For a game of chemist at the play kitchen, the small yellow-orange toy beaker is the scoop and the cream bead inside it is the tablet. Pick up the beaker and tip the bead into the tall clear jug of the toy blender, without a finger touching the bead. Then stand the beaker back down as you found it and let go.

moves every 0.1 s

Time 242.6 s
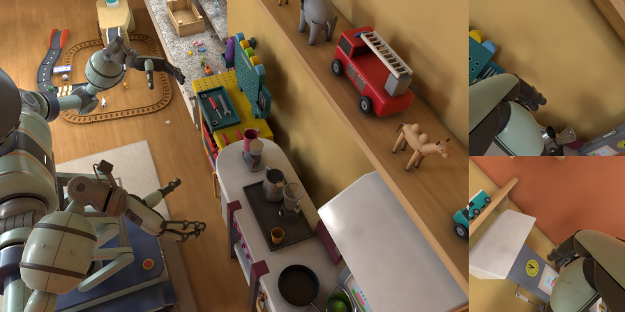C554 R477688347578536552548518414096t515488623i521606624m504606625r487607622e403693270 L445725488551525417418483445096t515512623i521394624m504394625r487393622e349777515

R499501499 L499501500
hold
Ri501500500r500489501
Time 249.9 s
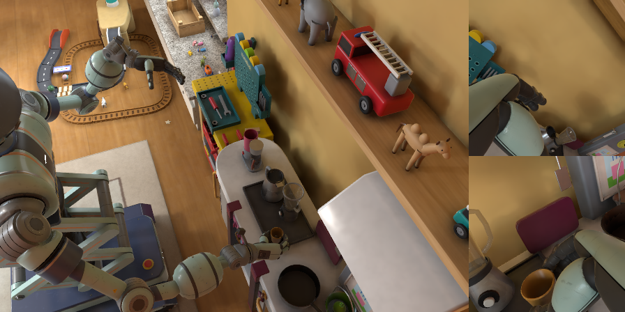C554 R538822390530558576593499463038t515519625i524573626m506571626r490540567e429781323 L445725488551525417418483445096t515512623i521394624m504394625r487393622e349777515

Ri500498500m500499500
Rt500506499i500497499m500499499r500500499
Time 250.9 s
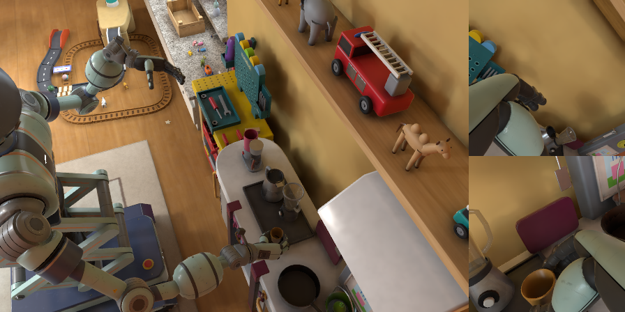C554 R538822390530558576593499463035t515520624i524571626m506570625r490540559e429781323 L445725488551525417418483445096t515512623i521394624m504394625r487393622e349777515

R497501500
hold
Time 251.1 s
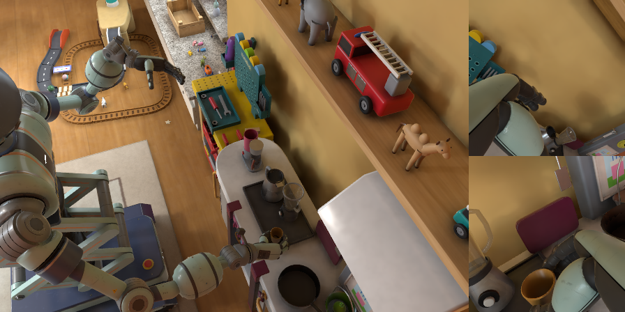C554 R538822390530558576593499463035t515520624i524571626m506570625r490541558e429781323 L445725488551525417418483445096t515512623i521394624m504394625r487393622e349777515

Rr500501498
hold
hold
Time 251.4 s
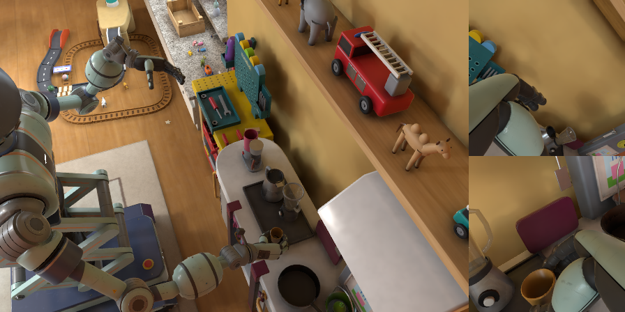C554 R538822390530558576593499463035t515520624i524571626m506570625r490542556e429781323 L445725488551525417418483445096t515512623i521394624m504394625r487393622e349777515

R498493500
R498484500
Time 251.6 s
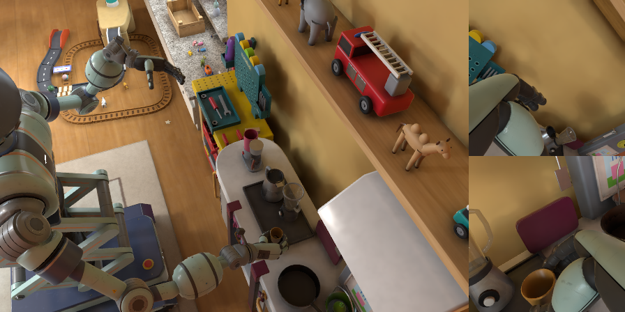C554 R538822390530558576593499463035t515520624i524571626m506570625r490542556e429781322 L445725488551525417418483445096t515512623i521394624m504394625r487393622e349777515

R499475500
R500469500498499499500
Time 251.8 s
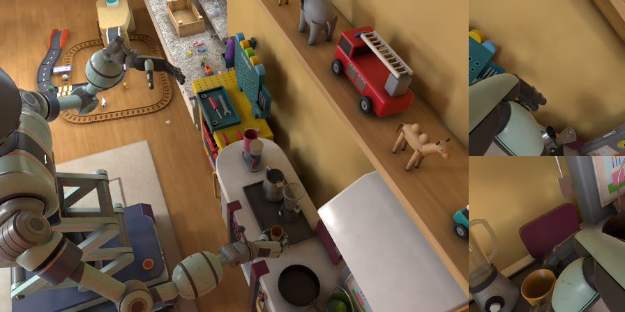C554 R538818390530558576593499463035t515520624i524571626m506570625r490542556e429780320 L445725488551525417418483445096t515512623i521394624m504394625r487393622e349777515

R502464502493497498500
R503463503489495496500
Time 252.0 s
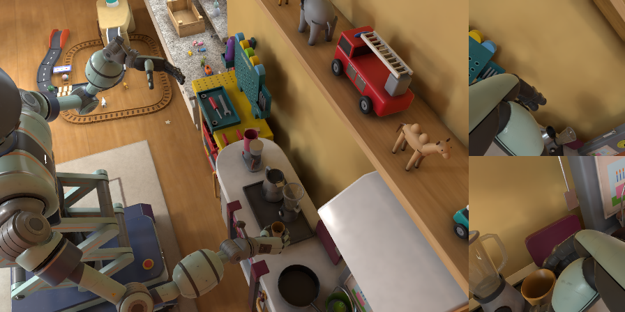C554 R539809390530561574594496465035t515520624i524571626m506570625r490542556e431777318 L445725488551525417418483445096t515512623i521394624m504394625r487393622e349777515

R505466503486494495500
R506470502484493495500
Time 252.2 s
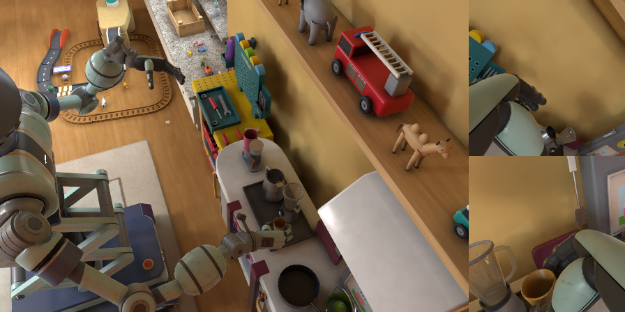C554 R540802391529567569595490470035t515520624i524571626m506570625r490542556e434773317 L445725488551525417418483445096t515512623i521394624m504394625r487393622e349777515

R507473504483492494500
R508474505483492494500
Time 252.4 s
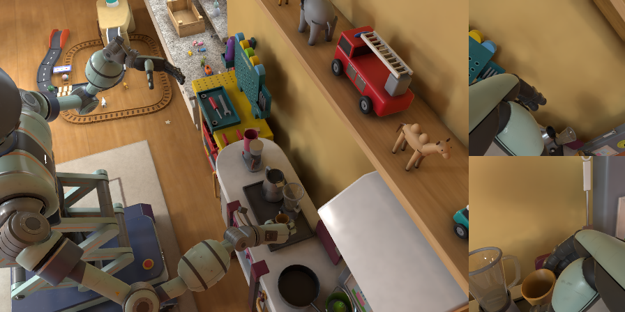C554 R542796391528574561596482477035t515520624i524571626m506570625r490542556e437768316 L445725488551525417418483445096t515512623i521394624m504394625r487393622e349777515

R509475506483493495500
R510476506484493495500
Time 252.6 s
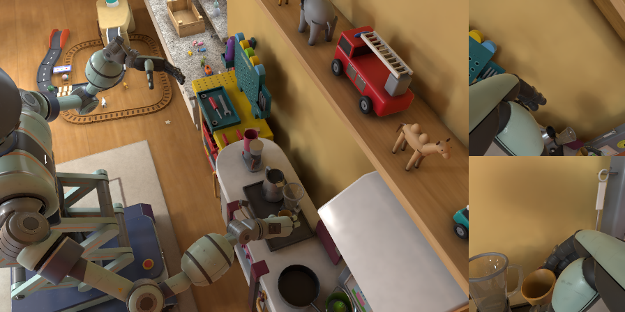C554 R545791392528580553596476485035t515520624i524571626m506570625r490542556e441763318 L445725488551525417418483445096t515512623i521394624m504394625r487393622e349777515

R511478508484493494500
R513479510484493494500
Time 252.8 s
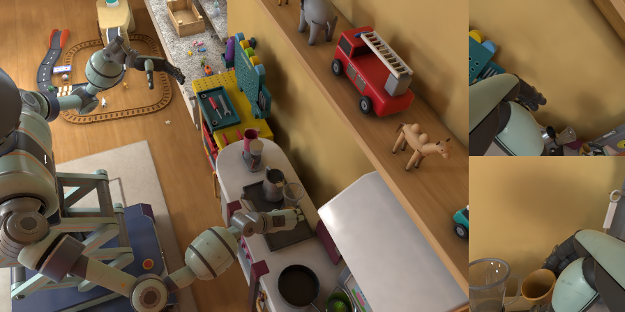C554 R547786393529585545595471493035t515520624i524571626m506570625r490542556e444758320 L445725488551525417418483445096t515512623i521394624m504394625r487393622e349777515

R513481513483493494500
R513483515483493494500
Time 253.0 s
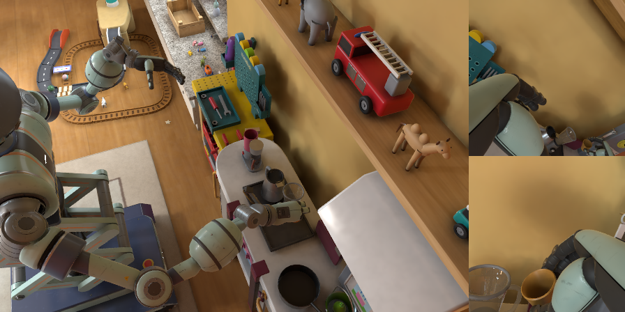C554 R551782395530588535594467502035t515520624i524571626m506570625r490542556e447754324 L445725488551525417418483445096t515512623i521394624m504394625r487393622e349777515

R513487518484493494500
R512491520485494494500
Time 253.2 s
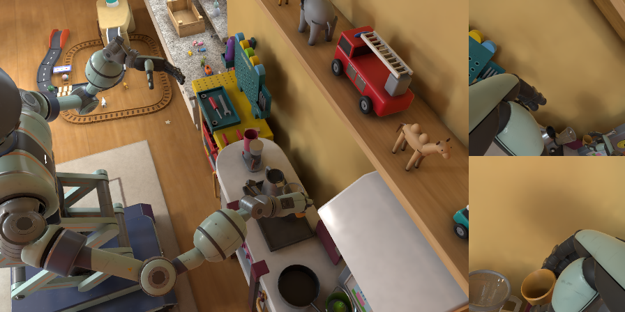C554 R554779399533591526592464512035t515520624i524571626m506570625r490542556e450750330 L445725488551525418418483445096t515512623i521394624m504394625r487393622e349777515

R509496520486494495500
R506499519487495496500
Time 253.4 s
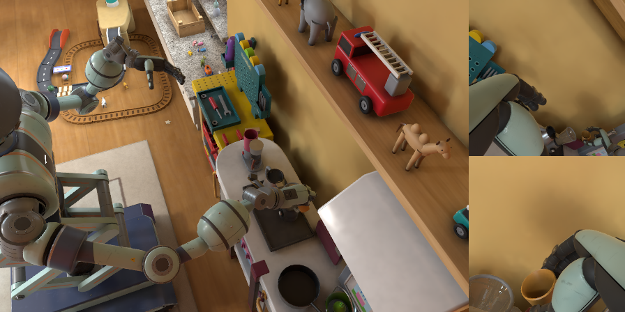C554 R556778402534592520591462518035t515520624i524571626m506570625r490542556e452746337 L445725488551525418418483445096t515512623i521394624m504394625r487393622e349777515

R503501515490496496500
R500502512492497497500
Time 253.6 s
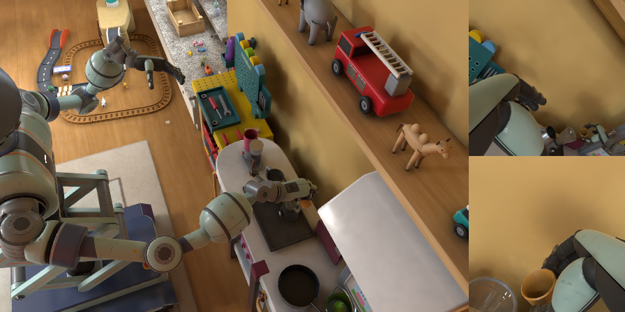C554 R558778407537592512589461526035t515520624i524571626m506570625r490542556e452745342 L445725488551525417418483445096t515512623i521394624m504394625r487393622e349777515

R499502506
hold
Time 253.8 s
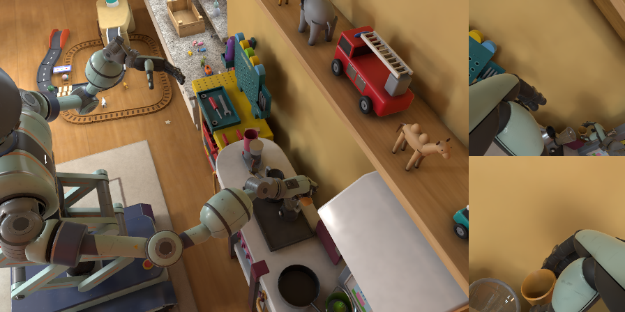C554 R559779408538592508588462528035t515520624i524571626m506570625r490542556e453744345 L445725488551525417418483445096t515512623i521394624m504394625r487393622e349777515

R497501499500500499500
hold
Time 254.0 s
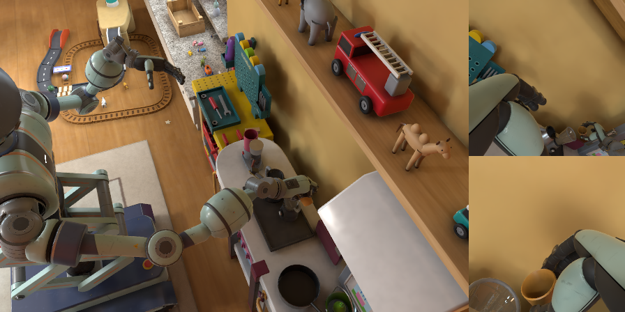C554 R559779408538592508588461528035t515520624i524571626m506570625r490542556e453744345 L445725488551525417418483445096t515512623i521394624m504394625r487393622e349777515

R496500499500500500500
hold
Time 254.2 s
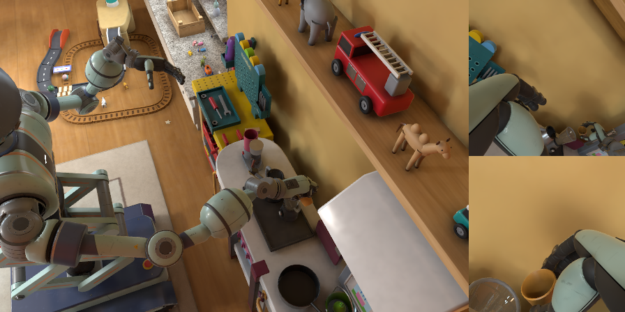C554 R559779408538592508588461529035t515520624i524571626m506570625r490542556e452744344 L445725488551525417418483445096t515512623i521394624m504394625r487393622e349777515

R497500499
R497501499499499500500
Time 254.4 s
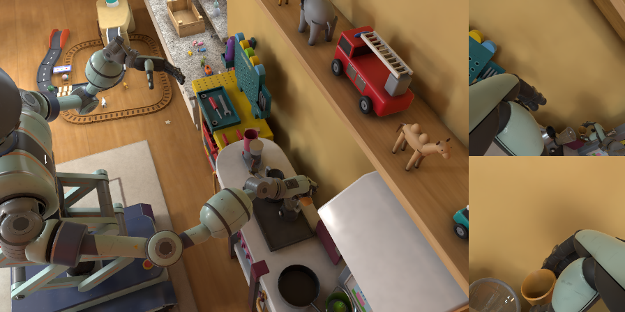C554 R559779408538592508588461528035t515520624i524571626m506570625r490542556e453744344 L445725488551525417418483445096t515512623i521394624m504394625r487393622e349777515

R497501501495497498500e503490515
R497502503490496497500
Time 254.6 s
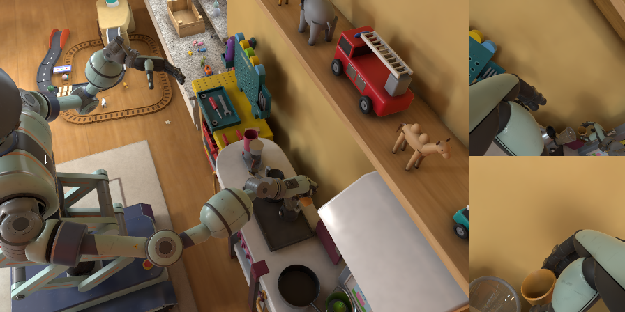C554 R559779408538592507587461530035t515520624i524571626m506570625r490542556e453743344 L445725488551525417418483445096t515512623i521394624m504394625r487393622e349777515

R497502504488495496500e502485519
R496505505487494495500e502486520
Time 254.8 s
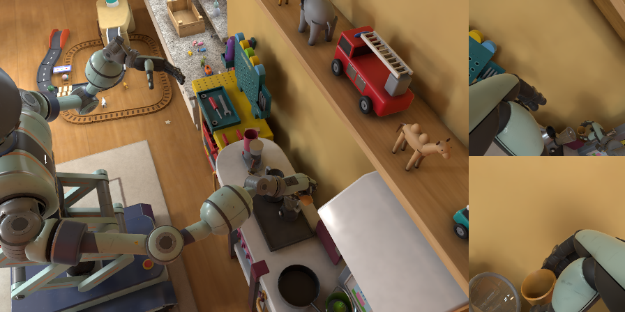C554 R559780409541591500584462538035t515520624i524571626m506570625r490542556e453741346 L445725488551525417418483445096t515512623i521394624m504394625r487393622e349777515

R497505503486494495500e501487521
R496505504486494495500e500489522
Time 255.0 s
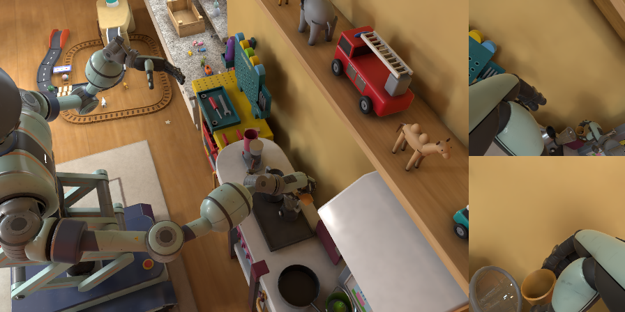C554 R559781410545589492581463546035t515520624i524571626m506570625r490542556e454738348 L445725488551525417418483445096t515512623i521394624m504394625r487393622e349777515

R495504503486495496500e500489522
R495501504487495496500e499488521
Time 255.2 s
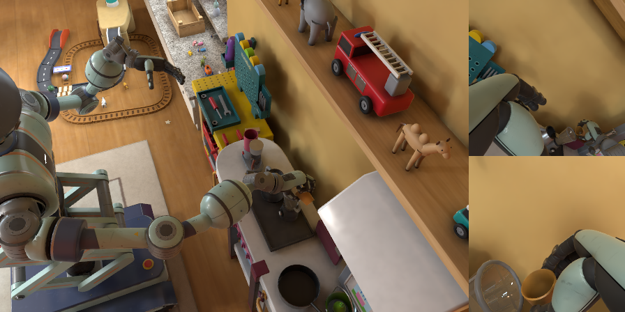C554 R559781411548586485578466553035t515520624i524571626m506570625r490542556e454736349 L445725488551525417418483445096t515512623i521394624m504394625r487393622e349777515

R494500504487494495500e500490519
R494499503486494495500e499491519
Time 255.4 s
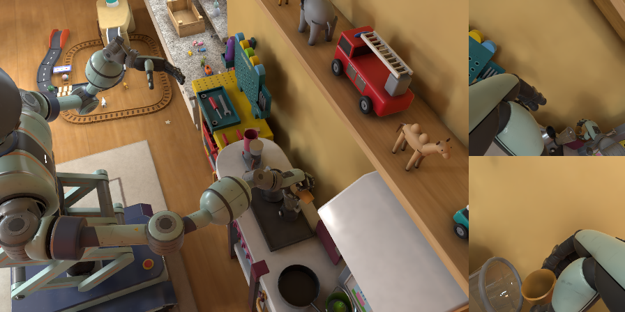C554 R559781411552583479574468559035t515520624i524571626m506570625r490542556e454733351 L445725488551525417418483445096t515512623i521394624m504394625r487393622e349777515

R494499503486494496500e498492520
R494499503486494496500e498493520
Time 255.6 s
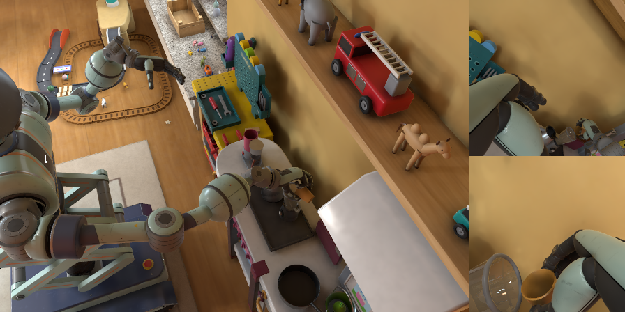C554 R559781412555580474571472564035t515520624i524571626m506570625r490542556e454731353 L445725488551525417418483445096t515512623i521394624m504394625r487393622e349777515

R494500503487495496500e497492521
R494501502487495496500e497494520
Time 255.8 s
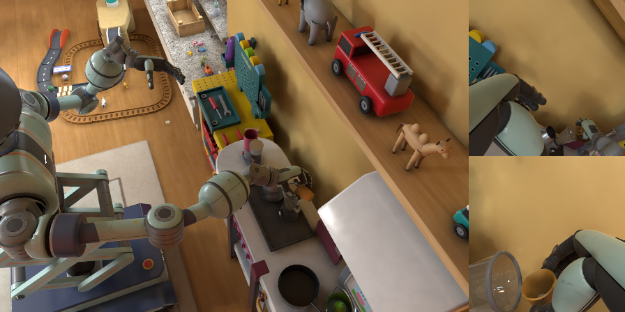C554 R558781413559574468567478571035t515520624i524571626m506570625r490542556e454729355 L445725488551525417418483445096t515512623i521394624m504394625r487393622e349777515

R494500502488495496500e496495517
R494501501490496496500e497500515
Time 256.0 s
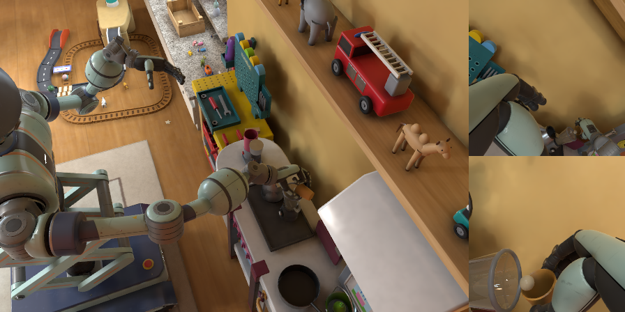C554 R558780413563569463563482575035t515520624i524571626m506570625r490542556e454727356 L445725488551525417418483445096t515512623i521394624m504394625r487393622e349777515

R495500500494498498500e497504513
Re497506511
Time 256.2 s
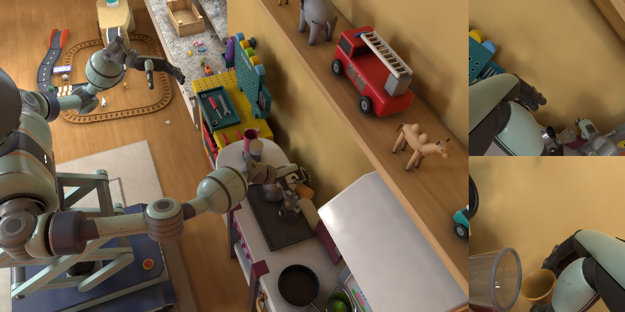C554 R558780414565565461561485577035t515520624i524571626m506570625r490542556e454727357 L445725488551525417418483445096t515512623i521394624m504394625r487393622e349777515

hold
hold
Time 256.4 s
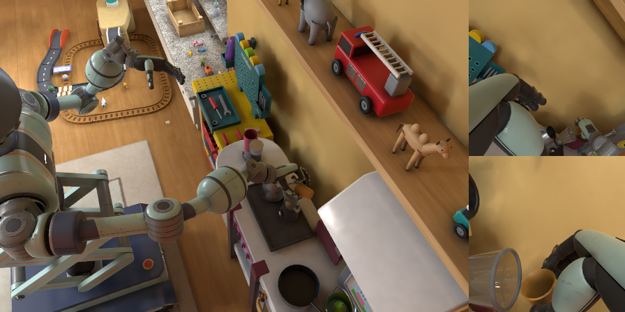C554 R558780414565566461562485577035t515520624i524571626m506570625r490542556e454727357 L445725488551525417418483445096t515512623i521394624m504394625r487393622e349777515

hold
hold
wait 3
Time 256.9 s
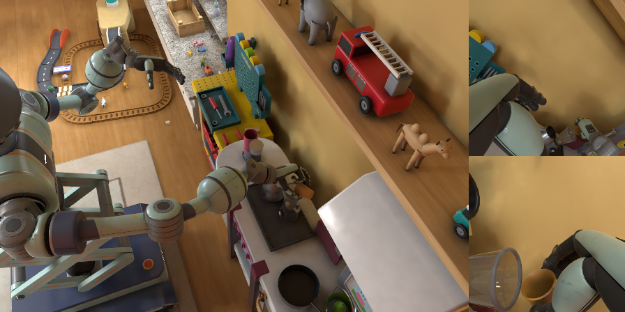C554 R558780414565566461562485577035t515520624i524571626m506570625r490542556e454727357 L445725488551525417418483445096t515512623i521394624m504394625r487393622e349777515

R496499493505502501500
R496497488510504503500
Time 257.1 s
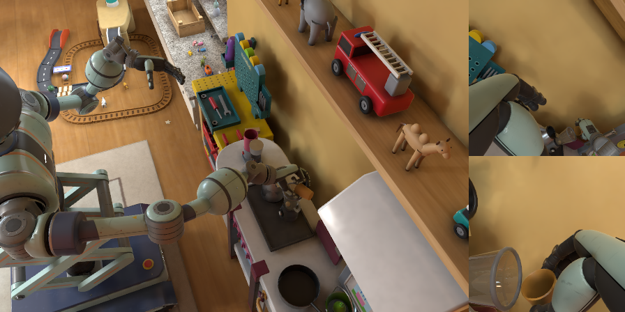C554 R558780413564567462562483576035t515520624i524571626m506570625r490542556e454727355 L445725488551525417418483445096t515512623i521394624m504394625r487393622e349777515

R496496484514506504500
R494497483515506505500
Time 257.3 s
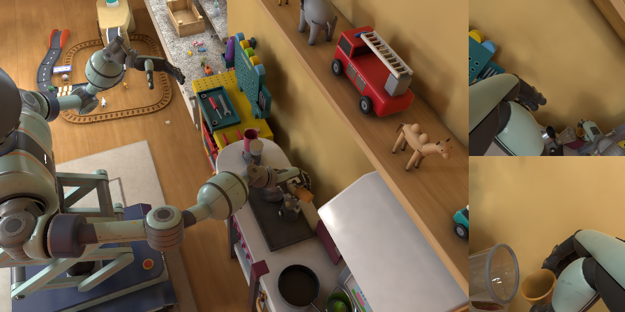C554 R557779410559574468567476570035t515520624i524571626m506570625r490542556e455726351 L445725488551525417418483445096t515512623i521394624m504394625r487393622e349777515

R493498482516507506500
R493499483516507506500
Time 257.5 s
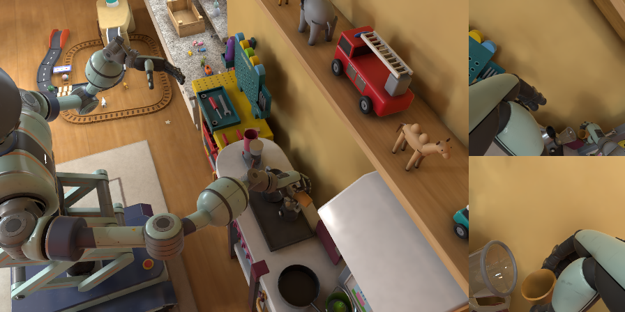C554 R556779406554580474572471563035t515520624i524571626m506570625r490542556e455726345 L445725488551525417418483445096t515512623i521394624m504394625r487393622e349777515

R492502484516507505500
R490503484516507505500
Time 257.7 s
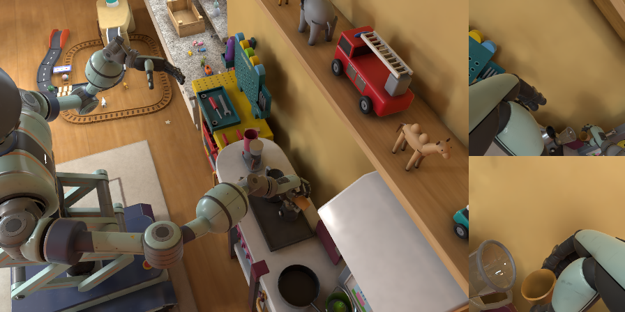C554 R554779403550584481576467556035t515520624i524571626m506570625r490542556e455726340 L445725488551525417418483445096t515512623i521394624m504394625r487393622e349777515

R489505484516507506500
R490506485516507506500
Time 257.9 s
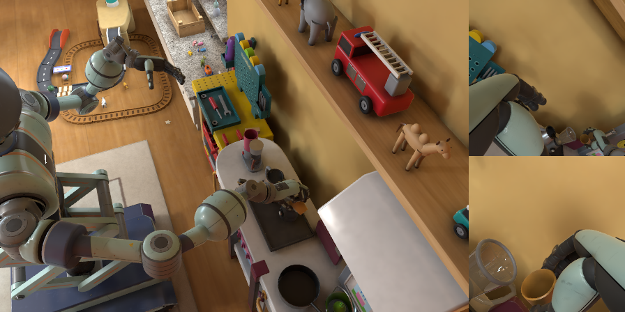C554 R552780400546588489580464547035t515520624i524571626m506570625r490542556e455727334 L445725488551525417418483445096t515512623i521394624m504394625r487393622e349777515

R490507487516507505500
R489509488517507505500
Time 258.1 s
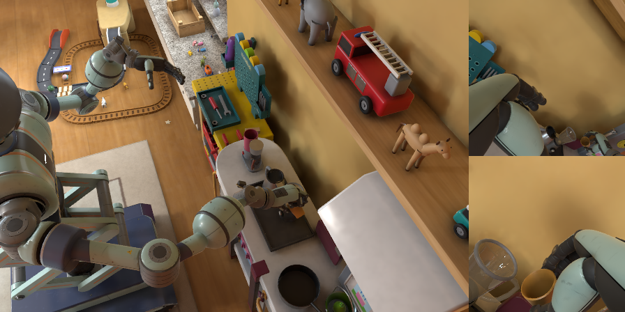C554 R550782398542591498584462539035t515520624i524571626m506570625r490542556e454729329 L445725488551525417418483445096t515512623i521394624m504394625r487393622e349777515

R489511489517507506500
R490512489516507506500
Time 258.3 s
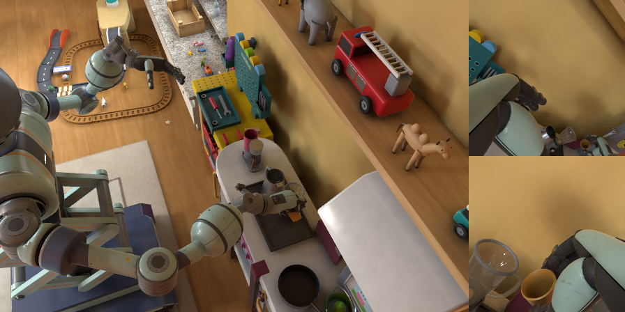C554 R549783397539592505587461531035t515520624i524571626m506570625r490542556e453732324 L445725488551525417418483445096t515512623i521394624m504394625r487393622e349777515

R490513491516507505500
R491514491516508505500
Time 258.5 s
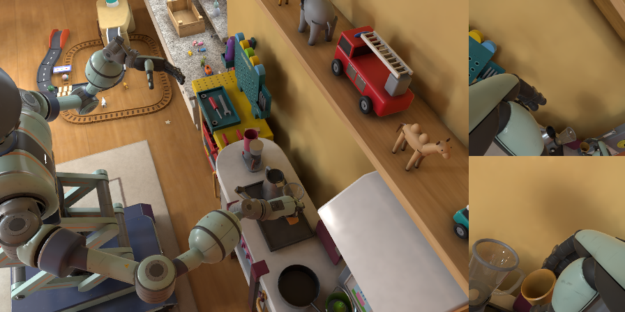C554 R547786395536592514590461522035t515520624i524571626m506570625r490542556e451735321 L445725488551525417418483445096t515512623i521394624m504394625r487393622e349777515

R491515492516507506500
R492515492516507506500
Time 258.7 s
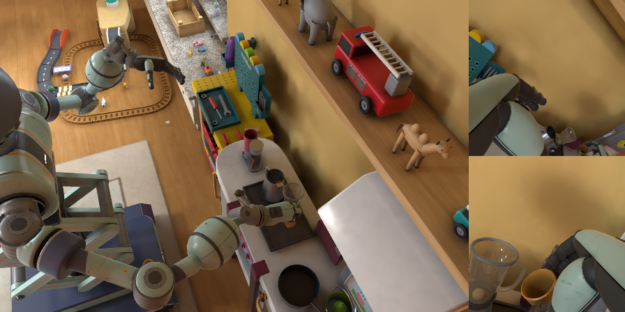C554 R545789394533591523592463512035t515520624i524571626m506570625r490542556e450738318 L445725488551525417418483445096t515512623i521394624m504394625r487393622e349777515

R492516493516507505500
R492516494516507505500
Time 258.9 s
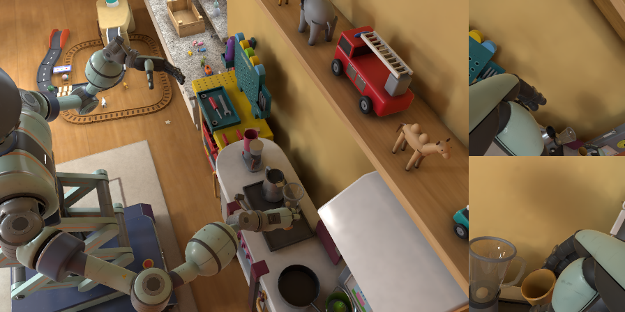C554 R544793392531589535594467501035t515520624i524571626m506570625r490542556e448741316 L445725488551525417418483445096t515512623i521394624m504394625r487393622e349777515

R493517495517507505500
R494517495517507505500
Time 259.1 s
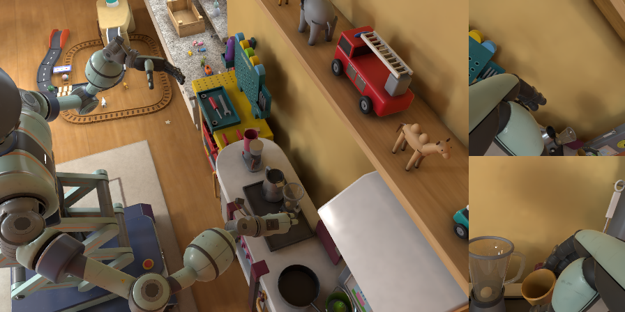C554 R542796392530585544595471492035t515520624i524571626m506570625r490542556e447745314 L445725488551525417418483445096t515512623i521394624m504394625r487393622e349777515

R494518495516507506500t500509499m500495498r500501500
R494518496516507505500
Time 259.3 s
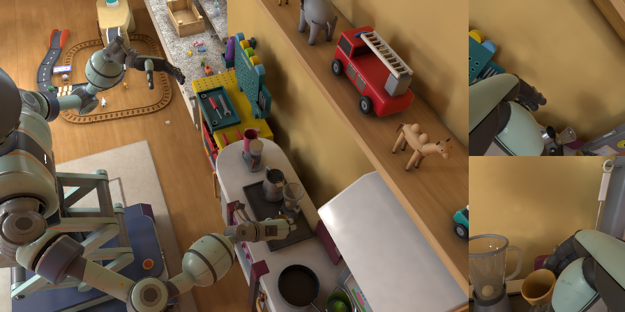C554 R541799391529580552596477484035t515520624i524571626m506569625r490543556e445749313 L445725488551525417418483445096t515512623i521394624m504394625r487393622e349777515

R494518497516507505500
R495519497516507505500
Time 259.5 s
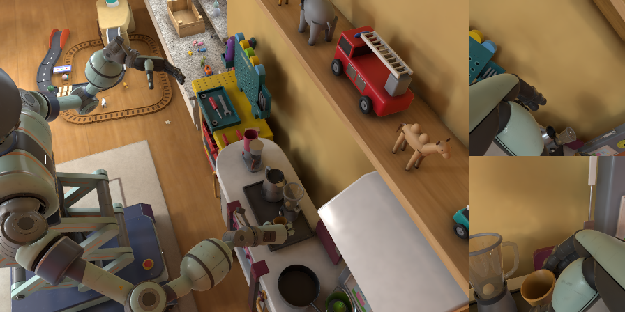C554 R540803391529575560596482476035t515519625i524571626m506569625r490543556e443753312 L445725488551525417418483445096t515512623i521394624m504394625r487393622e349777515

R496520497516507505500
R495523497515507505500
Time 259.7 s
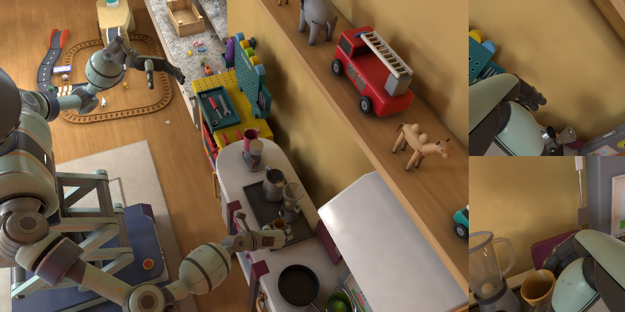C554 R540807390529568567595489469035t515519625i524571626m506569625r490543556e441758312 L445725488551525417418483445096t515512623i521394624m504394625r487393622e349777515

R496526498514506504500
R496528499511505503500e491527517
